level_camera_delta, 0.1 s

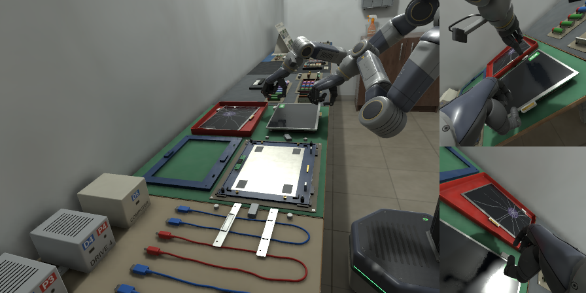R 203 376 1234, 0 100 0, -94 0 33, 12, tips 17 28 106, 17 66 107, 7 43 74, -10 40 66, -21 39 60. L 354 376 1082, -10 99 3, 94 10 -33, 7, tips 18 -31 106, 18 -63 108, 7 -43 74, -10 -40 66, -22 -39 60. Base. Camera 444, -4 42 90, 100 10 0

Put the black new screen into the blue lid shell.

R500510500500500500501t500500500i500500500m500500500r500500500l500500500 L499510500500500500501t500501500i500499500m500500499r500500500l501500500 B500500500
